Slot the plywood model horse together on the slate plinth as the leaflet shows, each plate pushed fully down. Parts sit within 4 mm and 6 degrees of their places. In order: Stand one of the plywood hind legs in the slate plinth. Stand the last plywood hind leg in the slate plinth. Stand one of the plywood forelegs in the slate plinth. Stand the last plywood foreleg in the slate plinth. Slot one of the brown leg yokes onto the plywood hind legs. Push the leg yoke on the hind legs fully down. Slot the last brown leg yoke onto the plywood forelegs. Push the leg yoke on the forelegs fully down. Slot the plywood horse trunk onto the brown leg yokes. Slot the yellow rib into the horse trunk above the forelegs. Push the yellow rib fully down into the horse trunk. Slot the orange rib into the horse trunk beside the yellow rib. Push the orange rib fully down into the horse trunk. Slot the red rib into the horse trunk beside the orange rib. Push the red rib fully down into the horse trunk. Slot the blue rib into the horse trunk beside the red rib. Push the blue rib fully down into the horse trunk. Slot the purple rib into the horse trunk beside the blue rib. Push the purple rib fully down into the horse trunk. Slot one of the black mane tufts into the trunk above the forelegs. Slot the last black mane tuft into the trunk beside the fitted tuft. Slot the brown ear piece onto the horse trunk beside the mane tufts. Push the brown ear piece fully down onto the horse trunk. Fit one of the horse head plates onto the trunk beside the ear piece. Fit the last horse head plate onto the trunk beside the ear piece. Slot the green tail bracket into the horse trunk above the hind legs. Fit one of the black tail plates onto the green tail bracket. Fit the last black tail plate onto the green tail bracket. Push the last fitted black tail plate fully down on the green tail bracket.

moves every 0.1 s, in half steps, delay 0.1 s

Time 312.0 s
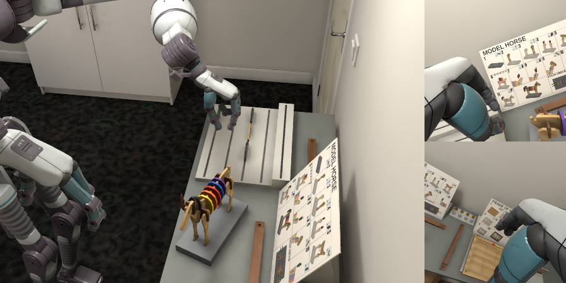C541 R432655387501600500595499469119t521486652i530630654m506630655e308654377 L509722529506597475401509510005t521460653i524424655m508446593e448658657

L543550623488490504500e439514582
L541556623488490504500e441514572
L543556623488490504500e442512564
L540558621488490504500e446510558
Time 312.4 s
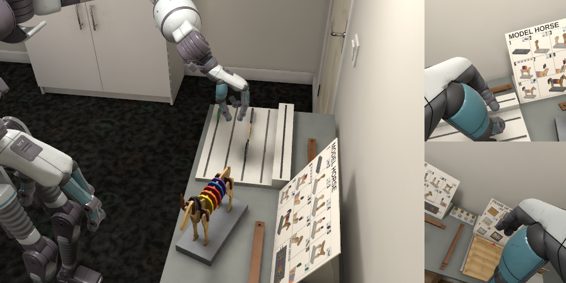C541 R432655387501600500595499469119t521486652i530630654m506630655e308654377 L517732554505595468400506502005t521460653i524424655m508446593e436661674

L540560619490490504500e452508550
L540566619490492504500e459510540
L542564617490492502500e463508533
L538570613492492502500e471510523
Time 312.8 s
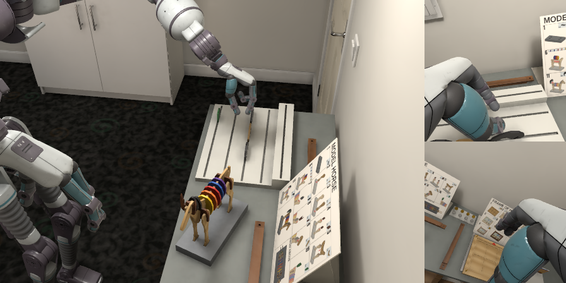C541 R432655387501600500595499469119t521486652i530630654m506630655e308654377 L526744578504592461400502496005t521460653i524424655m508446593e427663684

L534578601494494502500e482514513
L531580587e492516504
L520576557
L509558528
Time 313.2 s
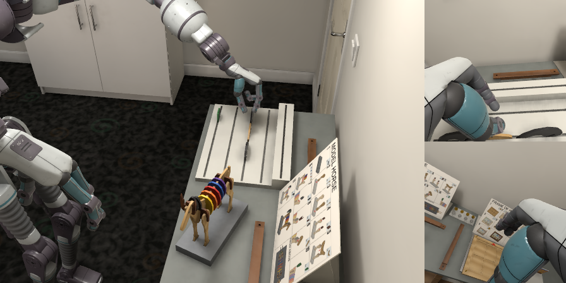C541 R432655387501600500595499469119t521486652i530630654m506630655e308654377 L533760599503590457400500492005t521460653i524424655m508446593e423665687

L504530506
hold
hold
L498500500
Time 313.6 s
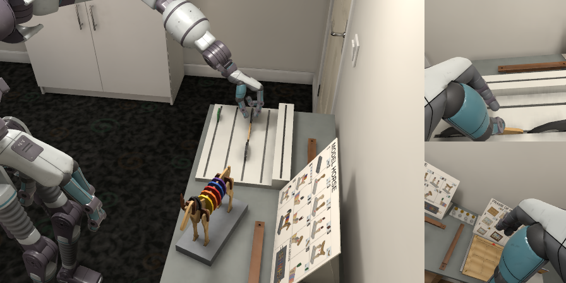C541 R432655387501600500595499469119t521486652i530630654m506630655e308654376 L534767602504590457400500492005t521460653i524424655m508446593e423668686

hold
hold
hold
hold
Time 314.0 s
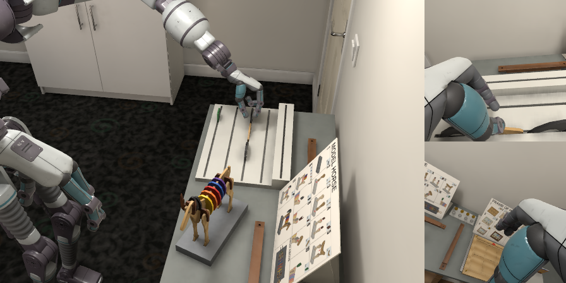C541 R432655387501600500595499469119t521486652i530630654m506630655e308654377 L534767602504590457400501492005t521460653i524424655m508446593e423668686

L500498500
hold
hold
hold
L500518500
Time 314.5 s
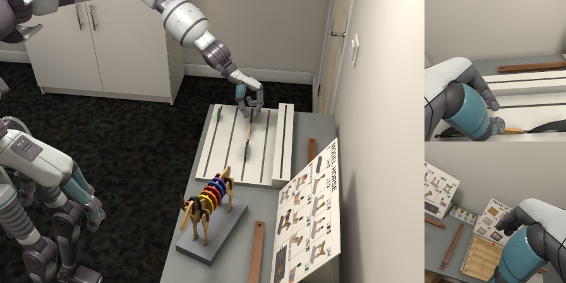C541 R432655387501600500595499469119t521486652i530630654m506630655e308654377 L534767602504590458400501492005t521460653i524424655m508446593e423668686

L498538500
L498554500500500502500
L500552502
L500546502
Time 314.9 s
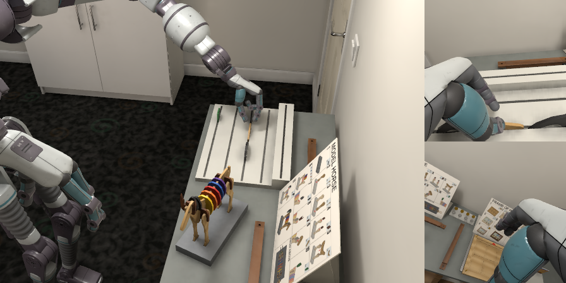C541 R432655387501600500595499469119t521486652i530630654m506630655e308654376 L534773602503590458400500492005t521460653i524424655m508446593e424671684

L500536500
L500520498
hold
hold
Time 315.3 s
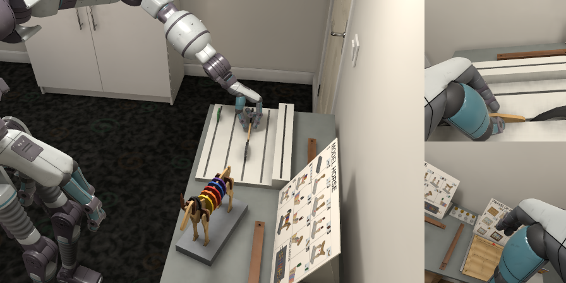C541 R432655387501600500595499469119t521486652i530630654m506630655e308654376 L534781602503590457400500492005t521460653i524424655m508446593e426675682

hold
L500504502t500497500i500504500
L500506500t500495500i501505500
Li501505500
Lt500495500i501506500
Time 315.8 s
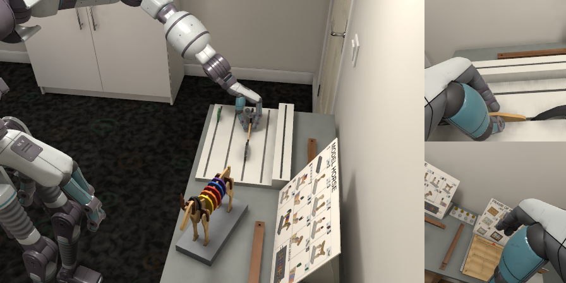C541 R432655387501600500595499469119t521486652i530630654m506630655e308654377 L534782603503590458400500492000t522457653i524427655m508446593e426675682

Lt500496500
Lt500498500i500504500
Lt501495498i501506498m500500499
Lt501489496i502512495m501500496
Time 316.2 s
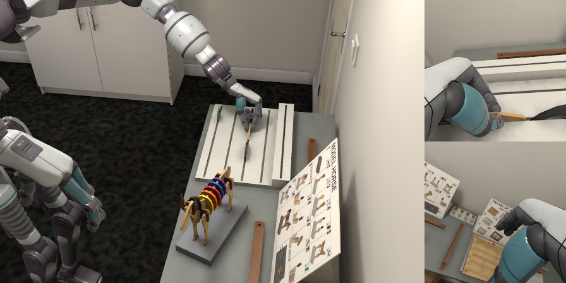C541 R432655387501600500595499469119t521486652i530630654m506630655e308654377 L534782603503590458400500492000t521454654i524431656m508446593e426675682

Lt502484494i503516493
Lm500500496
L500496500t502484494m500500496e502492500
L500478500m500500496e500482504
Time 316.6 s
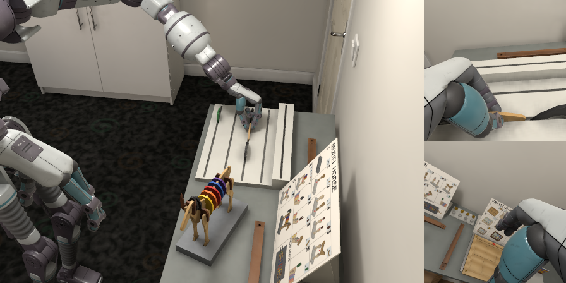C541 R432655387501600500595499469119t521486652i530630654m506630655e308654377 L534782603503590458400500492000t522453653i525432655m509446589e426675682

L500454496m500500496e494474512
L493430478e491470516
L482418457t502485495m500500496e493470514
L473408427504504498500
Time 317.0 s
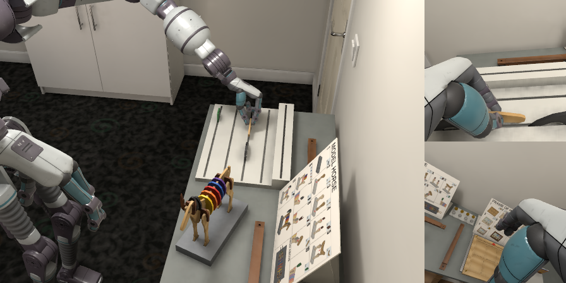C541 R432655387500600500595500469119t521486652i530630654m506630655e308654377 L533774601503590458400500492000t522452652i525432655m509446584e425671684

L467412409508506498500m500500497
L462418395508506498500m500499497
L462422391508508500500e525482479
L462424391510508498500e533480473
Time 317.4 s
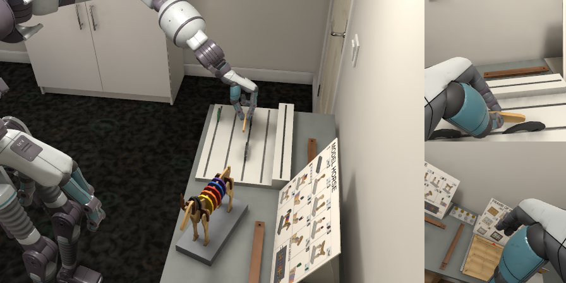C541 R432655387500600500595499469119t521486652i530630654m506630655e308654377 L527756584504592461400502494000t522452652i525432655m509445580e425667684

L460424389510508498500e541482462
L458432387510510498500e544488456
L460428385510510498500e548486448
L460430385512510498500e554484440
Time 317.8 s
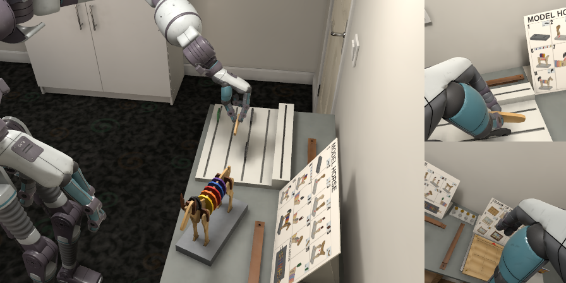C541 R432655387500600500595500469119t521486652i530630654m506630655e308654376 L519741563504594467400504500000t522452652i525432655m509445579e433664677

L458432385512510498500e555482430
L458436383512510498500e557480424
L460434383512510496500e559476414
L456440384514510497500e559474406
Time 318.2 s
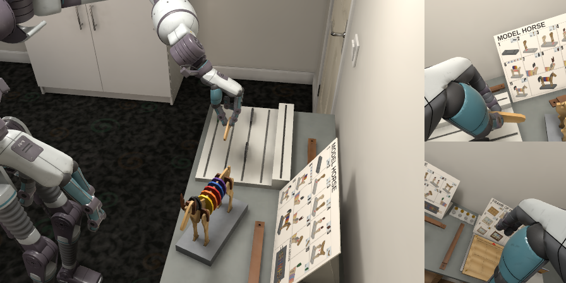C541 R432654387501600500595499469119t521486652i530630654m506630655e308654377 L511727540505596474400507507000t522452652i525432655m509445579e443660664

L458438383514508497500e556472400
L458436381512508496500e552466394
L456444382512510496500e548466388
L456444382512510496500e542464382
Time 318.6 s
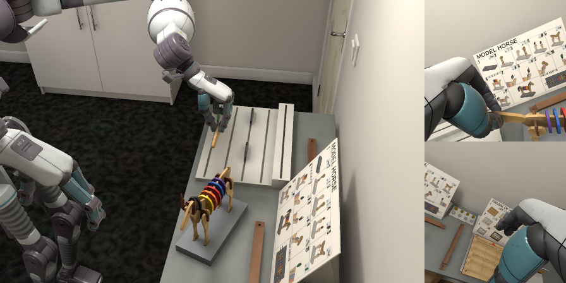C541 R432655387500600500595499469119t521486652i530630654m506630655e308654377 L502715516506598482401508513000t522452652i525432655m509445579e455655644

L456442380512510498500e535462377
L455450378510508498500e529464373
L453454378510508498500e523466369
L453462376510508496500e517470367
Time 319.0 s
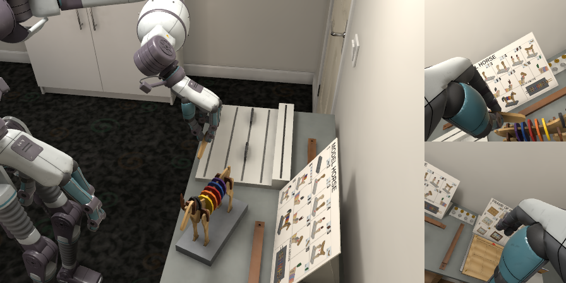C541 R432655387500600500595500469119t521486652i530630654m506630655e308654377 L493704492507599490403509521000t522452652i525432655m509445579e462647620

L453472374508508496500e509474364
L453500376508506496500e501490366
L458526383506506496500e493506374
L467564413504504498500e493530406
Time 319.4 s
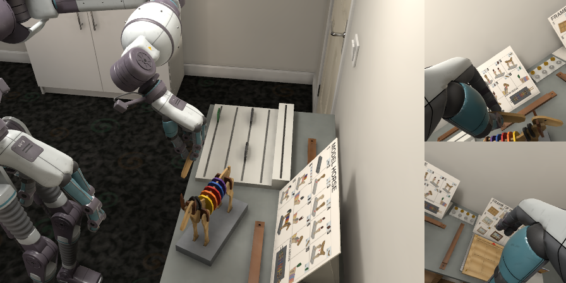C541 R432655387500600500595500469119t521486652i530630654m506630655e308654376 L484699467509599496404510526000t522452652i525432655m509445579e464642592

L480588449e494546442
L493586480e497548474
L502562496e498536492
L502532504
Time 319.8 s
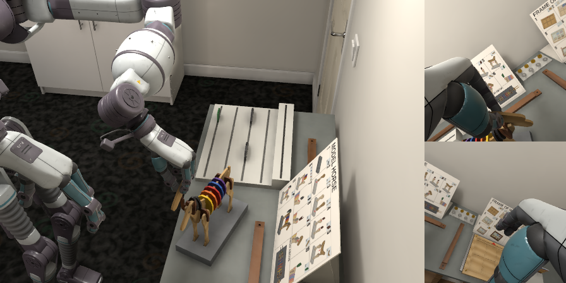C541 R432655387500600500595500469119t521486652i530630654m506630655e308654376 L479713454510599498405510528000t522452652i525432655m509445579e463650577

hold
L498500500
hold
hold
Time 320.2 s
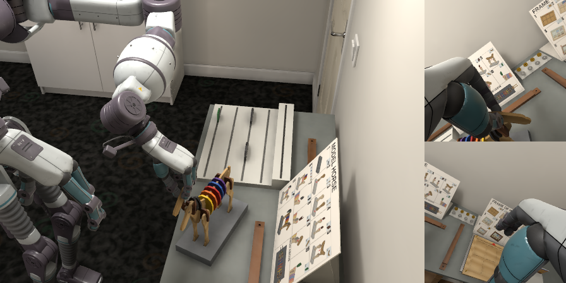C541 R432654387501600500595499469119t521486652i530630654m506630655e308654377 L479717454510599497405511528000t522452652i525432655m509445579e463652578

hold
L500504502
L498508502500504496500
L498512500500506496500
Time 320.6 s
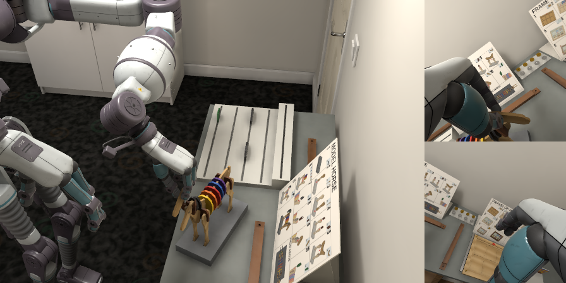C541 R432655387501600500595499469119t521486652i530630654m506630655e308654377 L479718454510599497405511528000t522452652i525432655m509445579e463652578

L498512500
L500512500
L500512500
L502512500
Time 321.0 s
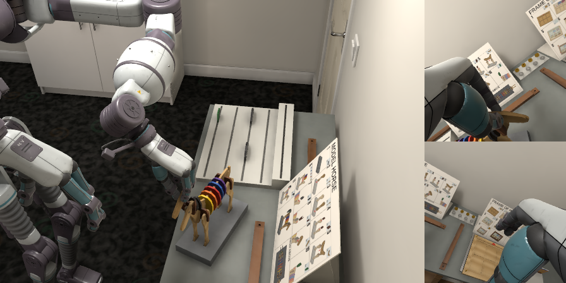C541 R432655387501600500595499469119t521486652i530630654m506630655e308654377 L479720454512599497406512531000t522452652i525432655m509445579e463654578

L502512500
L500512500
L500512500
L500512500500500498500
